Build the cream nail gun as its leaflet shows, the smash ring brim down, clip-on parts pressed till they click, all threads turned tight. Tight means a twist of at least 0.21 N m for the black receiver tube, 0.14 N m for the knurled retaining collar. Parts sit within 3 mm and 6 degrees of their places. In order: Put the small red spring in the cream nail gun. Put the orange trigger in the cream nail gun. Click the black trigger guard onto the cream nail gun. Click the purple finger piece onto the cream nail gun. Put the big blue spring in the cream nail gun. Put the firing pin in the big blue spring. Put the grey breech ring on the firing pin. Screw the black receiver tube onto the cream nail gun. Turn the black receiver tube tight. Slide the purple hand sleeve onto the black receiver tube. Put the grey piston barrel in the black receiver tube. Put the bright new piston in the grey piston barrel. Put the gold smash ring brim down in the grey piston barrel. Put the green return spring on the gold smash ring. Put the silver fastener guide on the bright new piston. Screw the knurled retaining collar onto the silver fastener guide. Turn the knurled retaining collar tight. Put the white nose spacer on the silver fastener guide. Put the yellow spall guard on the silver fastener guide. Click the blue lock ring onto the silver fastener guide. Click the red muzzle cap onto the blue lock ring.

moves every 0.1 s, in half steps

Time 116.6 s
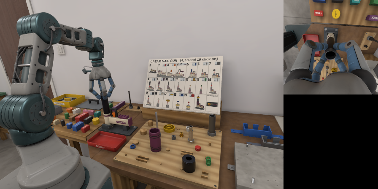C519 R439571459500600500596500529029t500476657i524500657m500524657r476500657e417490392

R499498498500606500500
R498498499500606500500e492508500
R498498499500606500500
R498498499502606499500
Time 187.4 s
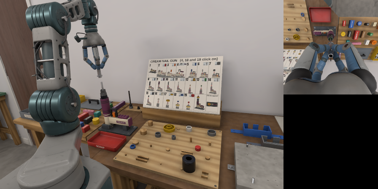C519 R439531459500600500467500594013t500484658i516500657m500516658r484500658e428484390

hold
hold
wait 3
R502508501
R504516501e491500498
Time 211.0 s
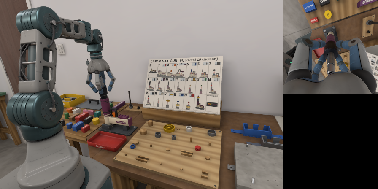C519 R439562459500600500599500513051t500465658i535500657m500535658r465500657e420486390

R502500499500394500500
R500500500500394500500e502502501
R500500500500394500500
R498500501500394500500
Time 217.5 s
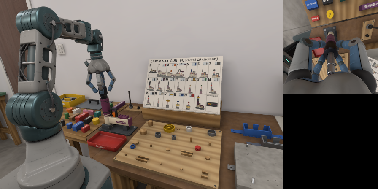C519 R440562459500600500597500523051t500465657i536500657m500535657r465500658e420486390

R498500501500394500500
R500500500500394500500
R502500499500394500500
R502500499500394500500
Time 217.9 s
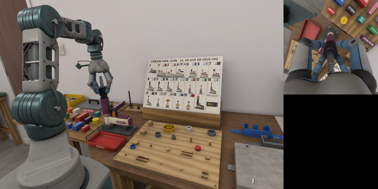C519 R439562459500600500553500585051t500465657i536500657m500535657r465500658e421485390

R500500500500394500500
R500500500500394500500e502502501
R500500500499394498500
R498500501499394498500
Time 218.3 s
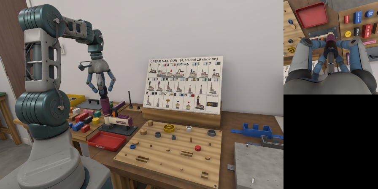C519 R439562459500600500478500598051t500465657i536500657m500535657r465500658e422485389

R500500500500394500500
R502500499498394501500
R500498500500394500500
R500500500500394500500
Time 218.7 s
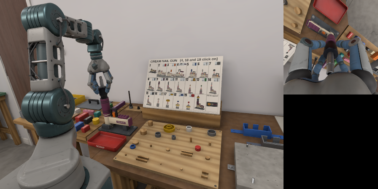C519 R439562459500600500416500554051t500465657i536500657m500535657r465500658e425484389

R502500499500396500500
R500500500500396500500
R500500500500394500500e508498498
R500500500500394500500t500504500i496500500m500496500r505500499
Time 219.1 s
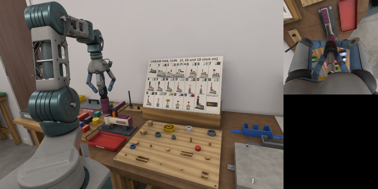C519 R439562459500600500402500480051t500465657i536500657m500535657r465500658e428484389

R500500500500394500500r505500499
R502500499500402500500i496500500r505500500
R502498499500438500500t500504500i496500500m500496500r504500500
R500498500500476500500i496500500m500496500r504500500
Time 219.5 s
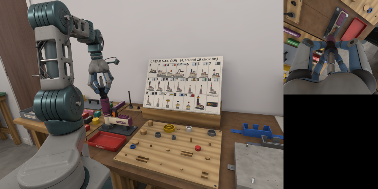C519 R440562459500600500434500425043t500469657i531500657m500531657r469500657e430484389

Rt500504500i496500500m500496500r499500500
R500500500t500501500i497500499m500497499r503500499
Rt500506498i489500496m500489496r512500496
R500500500500524500500t500511495i482500492m500481492r520500492
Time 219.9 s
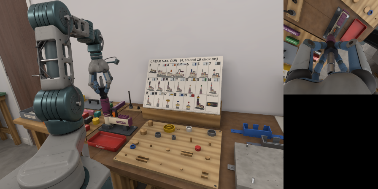C519 R439562459500600500434500425039t500472657i529500657m500529657r471500657e430484389

R500500500500564500500t500513494i479500490m500479490r521500490
R500500500502594499500m500480491
R500500500502606499500i480500491r520500491
R500500500500608500500e480502503
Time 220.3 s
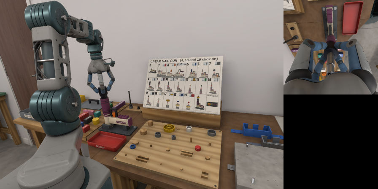C519 R439562459500600500402500482037t500472656i528500657m500529657r472500657e428484389

R500500500500606500500
R500500500500606500500
R500500500500606500500
R500500500500606500500
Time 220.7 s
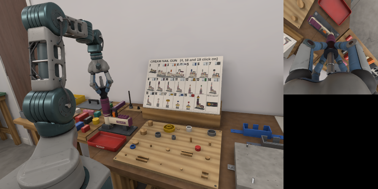C519 R439562459500600500417500557037t500472656i528500657m500529657r472500657e425484389

R500500500500606500500
R501500502500606500500
R501500502500606500500
R501500502500606500500
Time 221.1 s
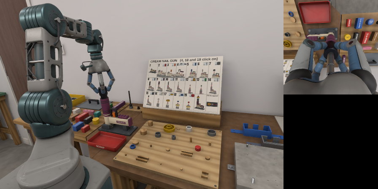C519 R439562459500600500481500598037t500472656i528500657m500529657r472500657e423485390

R501500502500606500500e486506504
R501500502500606500500
R501500502500606500500
R501500502500606500500
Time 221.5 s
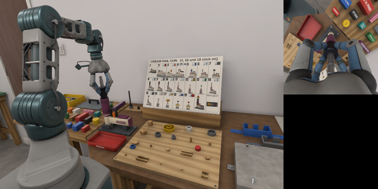C519 R439562459500600500555500583037t500472656i528500657m500529657r472500657e421486390

R501500502500606500500
R501500502500606500500
R501500502500606500500
R501500502500606500500
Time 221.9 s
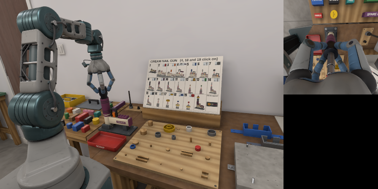C519 R439562459500600499598500521037t500472656i528500657m500529657r472500657e420486391

R501500502502606499500
R501500502502606499500
R502500499500606500500
R502500501500606500500
